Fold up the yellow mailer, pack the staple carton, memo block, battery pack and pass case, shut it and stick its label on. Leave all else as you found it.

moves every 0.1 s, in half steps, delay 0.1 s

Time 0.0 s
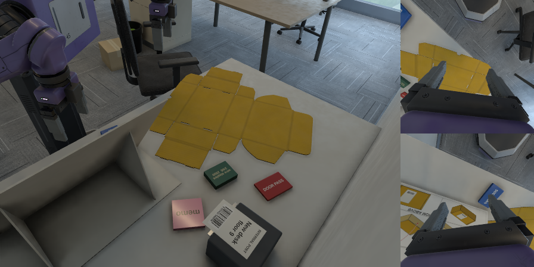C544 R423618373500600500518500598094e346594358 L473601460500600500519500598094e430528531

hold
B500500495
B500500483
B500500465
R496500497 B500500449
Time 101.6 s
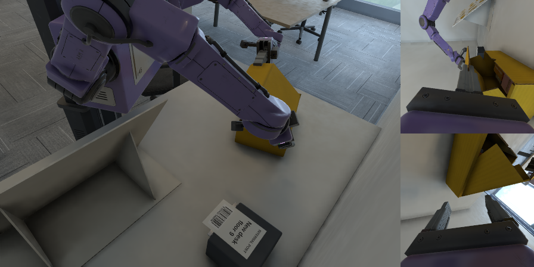C544 R565619380547564561471445579080e472534341 L552610442461500408529595488002e517579546

R518526579 L488502507505500513500
R498516551 L481470508531500574500
R492510527 L483460507541500596500
R495506507 L490470503531502574500
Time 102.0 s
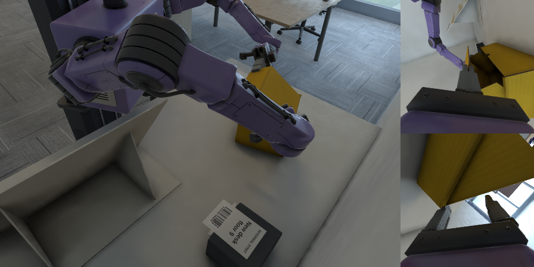C544 R571624393534551579453436561080e484548339 L551613442461500408538591484002e517580546

hold
R498504501
hold
hold
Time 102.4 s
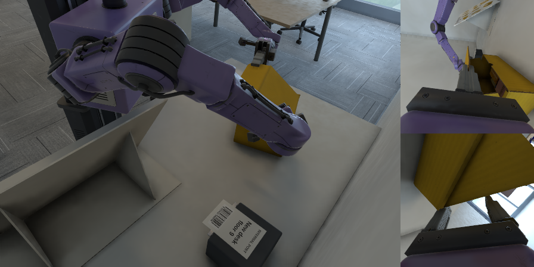C544 R570625394535550579453436561080e484548339 L550609443460500408507600497002e516578547

L489500513498500501540
R498502501499498498500 L474500528500502500540
L448494546503510494540
L425488554508522482540
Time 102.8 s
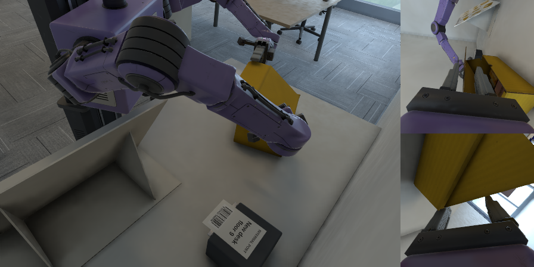C544 R571625394535550579453436561080e484548339 L548609444460500408507600497042e514578549

R496502502 L410476544517546464540
L409466525525570445500
L411462491532586433500e544432447
L416466459534592429500
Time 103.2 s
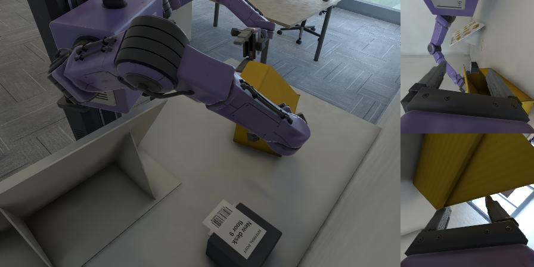C544 R570624394535550580452437561080e484548339 L536607452447511416519598501094e509575553

L422476428533594427500
L431486406534594429500
L441500391534590429500
L449510384531586431500
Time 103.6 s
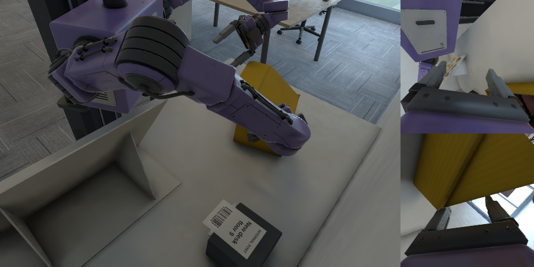C544 R570625394535550580452436561080e484548339 L521601442426557465562578495094e521558534

L463518390528580435500e509430295
L477520403524572444500
L499522428518548465500
R499502503 L514528451508522486500
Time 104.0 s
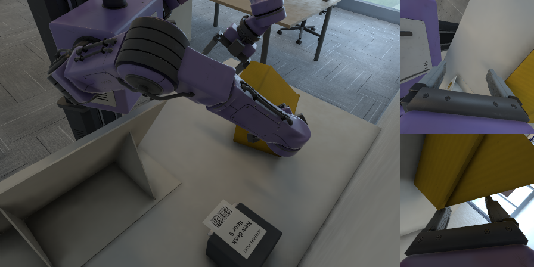C544 R570625394535549580452436560080e484548339 L514604423448585511580553471094e524544498

L521542472501506493500
L520556487493500488500
L525566491487498475500
L532572487484498466500
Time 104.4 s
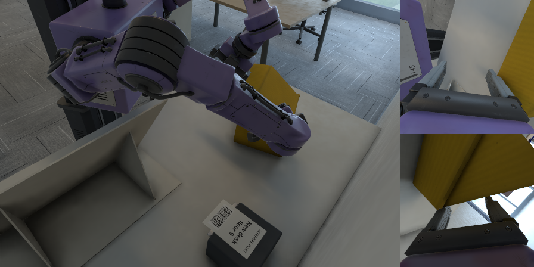C544 R570624394535549580452436561080e484548339 L516610417458588520581547464093e524546487

L542572484479498457500e509510520
L549568480477498453500e508508519
L557558478476498452500e504504516
R496506502497498499500 L558546477479500452500e499494510
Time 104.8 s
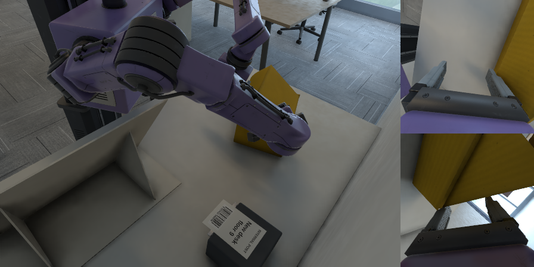C544 R570624394535549580452436561080e484548339 L521622414479597510589524461093e526547490

R494510501495494491500 L543532483481500456500e492486511
R490516503490488482500 L525522491482500462500
R488522502488484477500 L510516497484498466500
R486526503488484477500 L502512499485498467500
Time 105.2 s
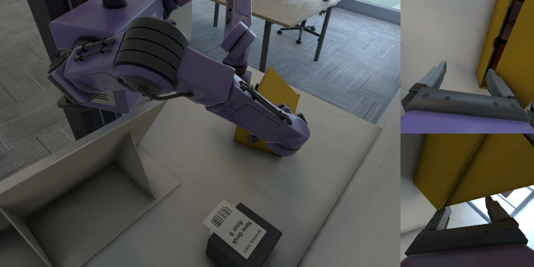C544 R570624394536549580448439560080e484549338 L528629411505600498591495459093e525546491

R485526501488484477500 L493506504487500473500
R487526500488484477500 L480500509491500480500
R487528500488484477500 L467488515
R487530500486484478500 L459472520499500498500e482476521
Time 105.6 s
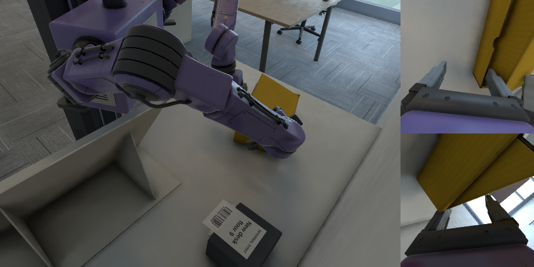C544 R569627395535549580436451559080e483551336 L527631412521597491589477461093e522541492

R489526501489486479500 L460452519502500508500e487482527
R496518500490490482500 L475436521506500515500e491488534
R503502494496498497500 L507438546e493494563
R514484483504508512500 L535450577505500509500e494504594
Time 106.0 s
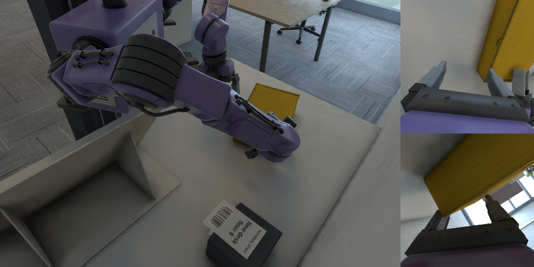C544 R567631395535549580425463556080e483553334 L521624415520598491589478461094e519537496

R512452468506510515500 L555462605e490514619
R503428460 L557468610e485518620
R495436466 L538478579
L517488541
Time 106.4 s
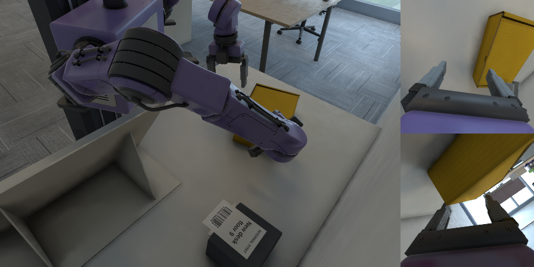C544 R568625390535550579430457558080e481549334 L529616430516598492590482461094e517538514

R496490493
L503502501
hold
hold
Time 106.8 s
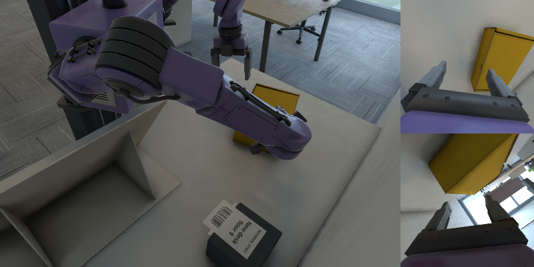C544 R568620388535550579430457558080e479547334 L531614434516598493590482460094e516539520

Le515520506
R500500500 Le526538511
Le534554513
Le531554511
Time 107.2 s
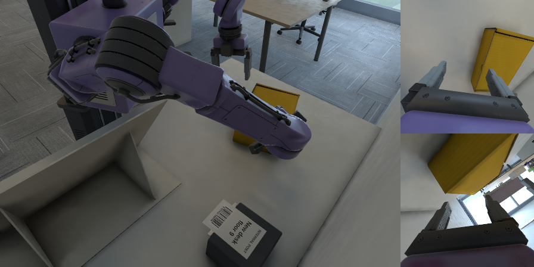C544 R567620388535550579430457558080e479547334 L531615435516598493590483460094e518542520

hold
hold
hold
hold
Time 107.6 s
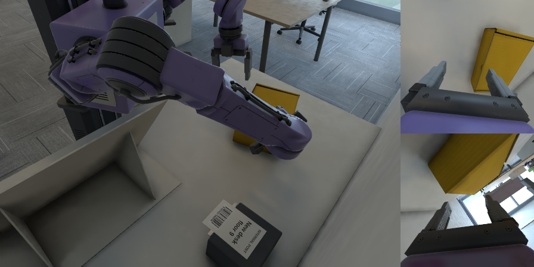C544 R568620388535550579430457558080e479547334 L531615435516598493590483460094e522549522

hold
R500496500485520522460 L494504447485512497460e519518481
R497490499471540543460 L486508394468522495460e533532460
R496484497459556559468 L479510352458532493460e543544440
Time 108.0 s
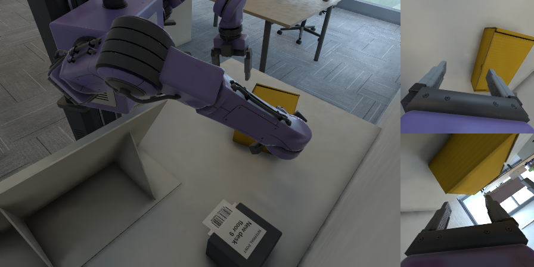C544 R568620388535552578433456560068e479545335 L531615433516598491590482460085e523549521

R493484495456562562500 L477510344452532492485e540548435
R492482493455562563500 L475510341451534493500e538554432
R489480492455562563500 L475508341450534491500e535560431
R487480493455562563500e512492664 L474506339450534491500e532566428
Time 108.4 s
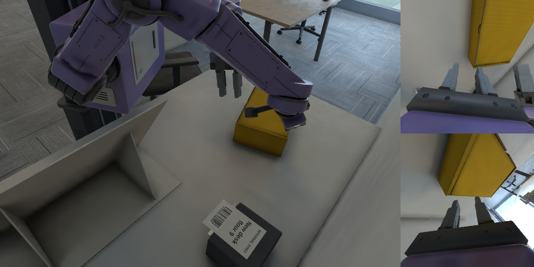C544 R566618387533580549474457587036e478528362 L527617407516592464580467450040e530557510

R485478497455562563500e521516614 L472506340450534491500e525572425
R483476498456562565500e534534563 L472506340451534493500e520578423
R484476495456560562500e545542524 L471506343451534493500e513584420
R487484493468542542500e538534507 L472506344450534491500e505590417
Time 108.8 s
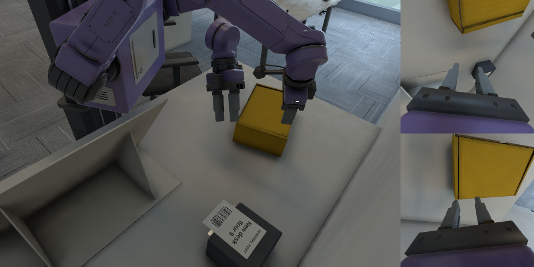C544 R564614387511598517521481596036e481528384 L523618380510577437568449447040e534568496

R494492497482522521500e522520499 L471508345448534492500e495594416
L471518350448534492500e486598416
L471530359451532493500e476596413
L476536385461526491500
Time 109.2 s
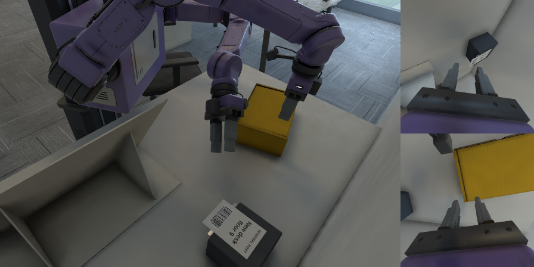C544 R563612386494600503541500591036e485533385 L518620353497556417555432452040e534583481

L485534413472516495500
L493520449485508497500
R500500500 L497510477
hold
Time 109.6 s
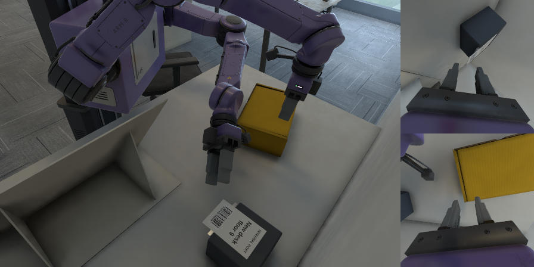C544 R562612386494600503541500591036e485532385 L515625337489541410547422458040e530593469

hold
hold
L500506466500502500500
L499514435e466512437
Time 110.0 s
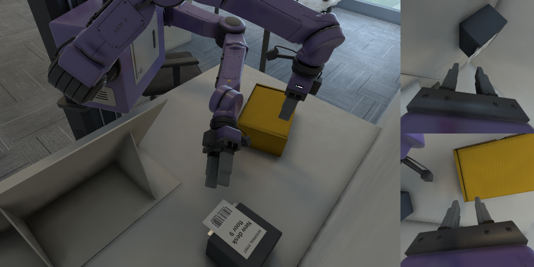C544 R563612386494600503540500591036e485533385 L515626335488540409547421459040e529593468

L495518416
L495518423
L497510452
L499504478
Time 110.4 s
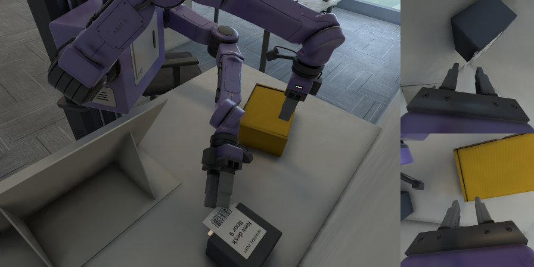C544 R562612386494600503540500591036e485533385 L514629323487540409546422459040e523596457

L502500495497500499500
hold
hold
hold
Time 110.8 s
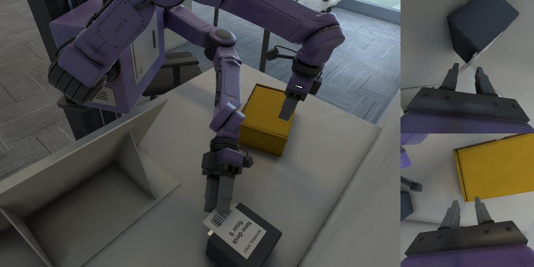C544 R563611386494600503540500591036e485533385 L514629321487539409546421459040e520598454

L500500500500500500460
hold
hold
hold
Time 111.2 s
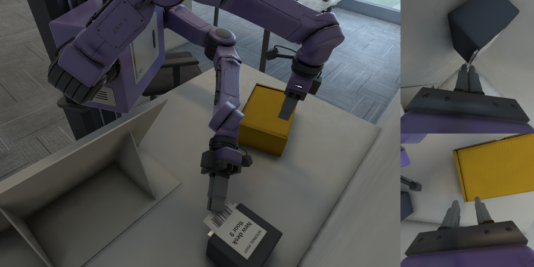C544 R562611386494600503540500591036e485533385 L513627321487538408546420460003e520598454

R500504487501502502500 L505508502
R490502439501512502500e491490459 L518472517
R477500387501524502500e483482434 L536432542
R468498349500532500500 L565414578
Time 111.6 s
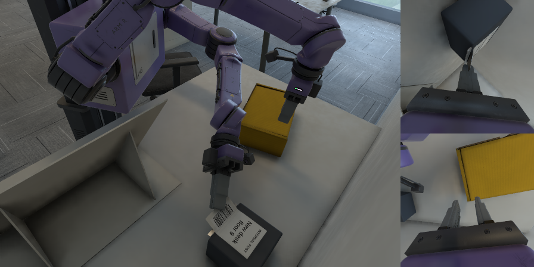C544 R561612381494600503544500590036e485532383 L515625322487538408545420460000e521597455

R462498338500534500500 L584422605e558472603
R460500335500534500500 L598444622e552498617
R465500344498532501500 L604456625e541514621
R476500388498522501500 L607460626e530520614
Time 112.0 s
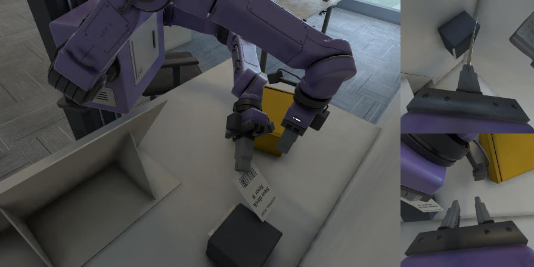C544 R555611353495600505561499579036e481529370 L530612339487539409546421460000e531591471

R487500443498512501500 L607460626e521516609
R496500484 L605460627e512514603
L599462624e506512587
L570474587
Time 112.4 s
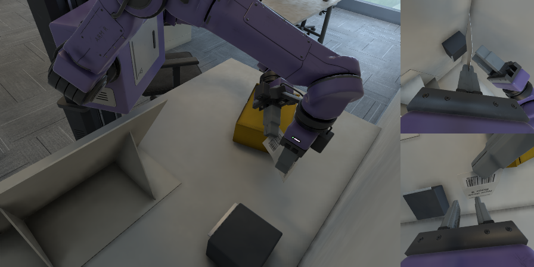C544 R553612342495600505567500574036e480529364 L548605361487539409546421460000e535593490

L535486544
hold
hold
hold
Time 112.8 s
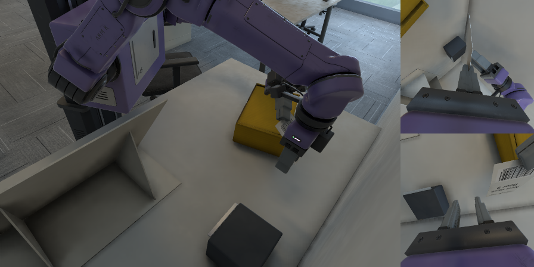C544 R553612342495600505567500574036e480529364 L555603369487539409546421459000e535595498

B500500501
B497500510
B491500526
R499498503 B485499544
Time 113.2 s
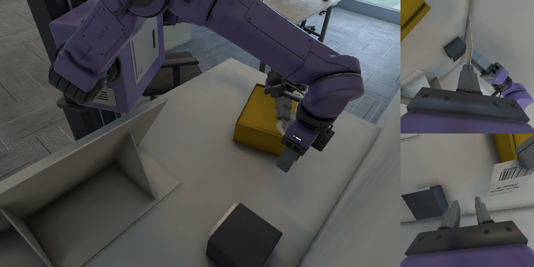C544 R554612344494600505566500576036e480529364 L555603371488539409547421460000e534595499

R497496508 L497496508 B480499558
B478499566
R500498504 B477499566
B479499561
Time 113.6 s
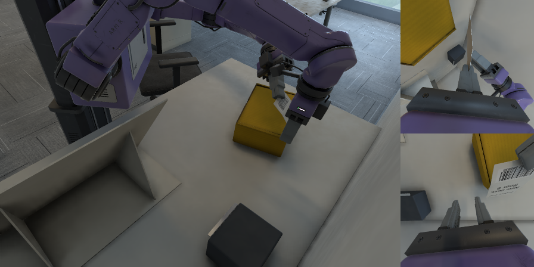C544 R560611368494600503552500585036e484529374 L557603395504539408553421469000e517595515

B483499550
B489500533
R501502496 L503502497 B495500514
L503502493
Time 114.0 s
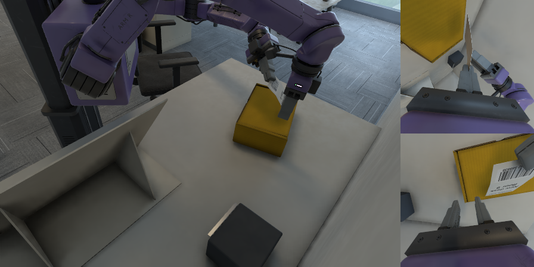C544 R562611387494600502541501591036e487529384 L555602413516539409556421476000e498595528

hold
hold
R498498500
hold
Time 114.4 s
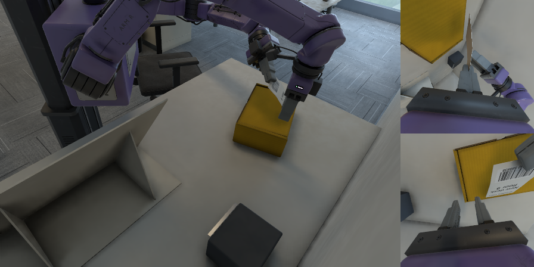C544 R562612386493600503541500591036e487529384 L556603411515539409556421475000e498594528

hold
hold
hold
hold
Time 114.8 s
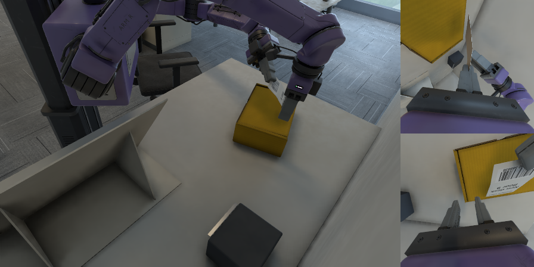C544 R562612386493600503541500591036e486529384 L556603412515539409556421475000e498594528

L500500502
R500498502 L500502502
hold
hold
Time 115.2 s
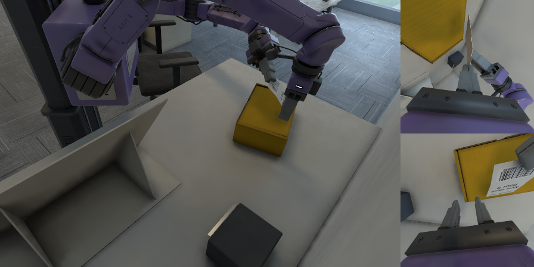C544 R562611386493600503541500591036e486529384 L556603412515539409556421475000e498595528

L500500500
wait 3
R505508526 L497524496500502500500
R512514553 L493548495
R516520574 L482568501
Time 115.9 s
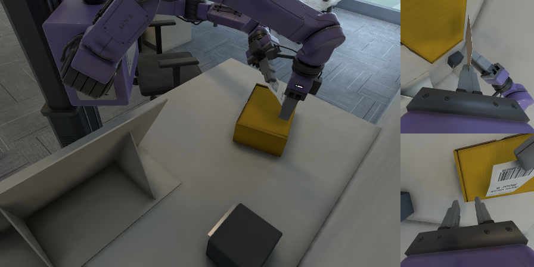C544 R562612387493600503541500591036e487529384 L556604412515539409556421475000e498595528

R519522580 L474570511
R516528576 L468570514
R513536571 L470564512e481540520
R506552554 L479556508e484536513
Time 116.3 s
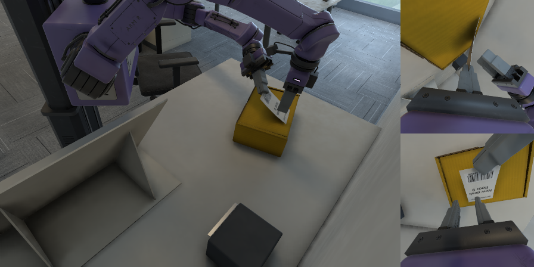C544 R566615400493600502541501591036e490533391 L552616413515539409556421475000e496600531

R503562536 L487546505
R499560518 L494530503500502502500
R499548506 L496514501
R498532500
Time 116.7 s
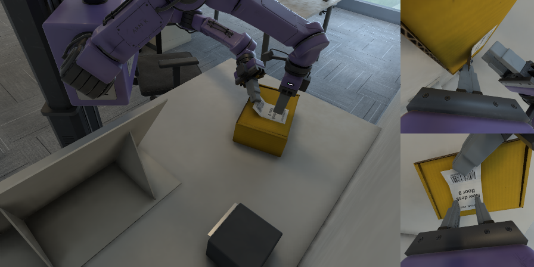C544 R566625407493600502541501591036e493538395 L549624414514539409556421475000e493606533

R498522498
R500512500
R500506500
hold
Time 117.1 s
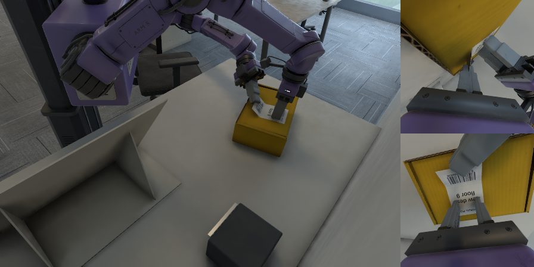C544 R566629407493600503541500591036e494539395 L549625414514539409556421475000e493606532

L500500500500500500500
hold
hold
L500500500500500500514
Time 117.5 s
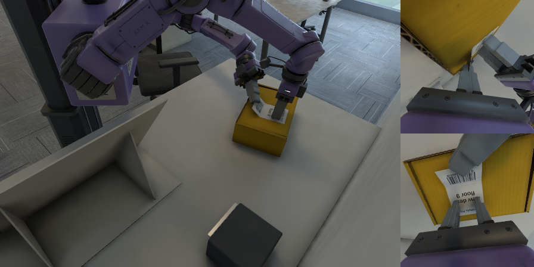C544 R566629407494600503541500591036e494539395 L549624414514539409556421475000e493606533

hold
hold
hold
L500502500
